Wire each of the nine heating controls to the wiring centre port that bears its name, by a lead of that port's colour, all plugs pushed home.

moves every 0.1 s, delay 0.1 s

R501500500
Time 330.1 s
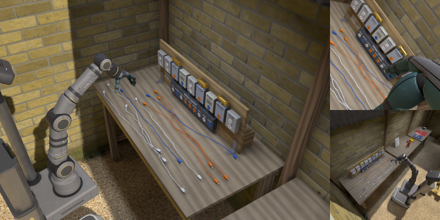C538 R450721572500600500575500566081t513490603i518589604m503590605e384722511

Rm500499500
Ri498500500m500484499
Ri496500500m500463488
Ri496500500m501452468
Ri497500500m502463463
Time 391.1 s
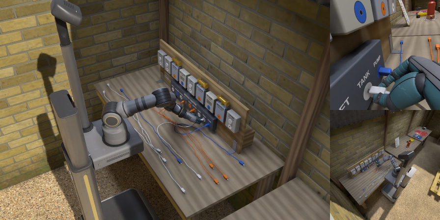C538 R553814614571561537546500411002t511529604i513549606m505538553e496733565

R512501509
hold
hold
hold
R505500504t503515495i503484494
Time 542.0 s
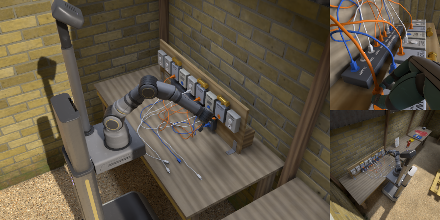C538 R564783584558575531452500588004t513526604i513547606m506537553e485708547

hold
hold
hold
R502498502499500502500
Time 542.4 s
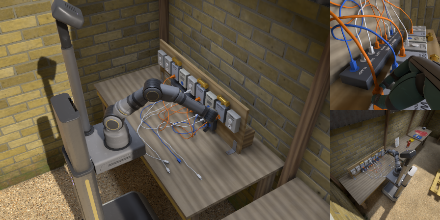C538 R566784585557575534449500586004t513526604i513547606m506537553e486709548

R503498503498499503500
R504498504498499503500
R504499502
R504499502
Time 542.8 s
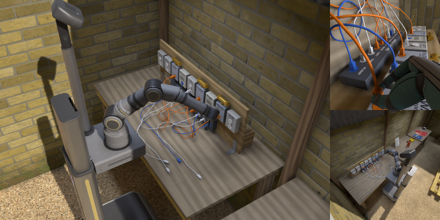C538 R567784586554577533448500585004t513526604i513547606m506537553e487711549

R504500502
R504500502
R505500502
R504500502
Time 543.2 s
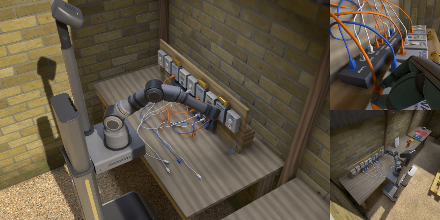C538 R568784586554578532448500585004t514526605i513547606m506537553e488712549

R503500502501500500500t499511497i502488496m500501499
hold
hold
R505500502t499514495i503485494
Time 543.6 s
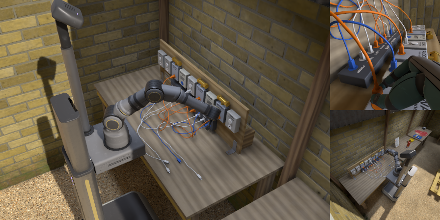C538 R568784587554577533448500585004t514526605i513547606m506538552e488712549

R507500502t500523491i505477488m500499501
R510500503t501529487i506471484
R512500505
R513501506
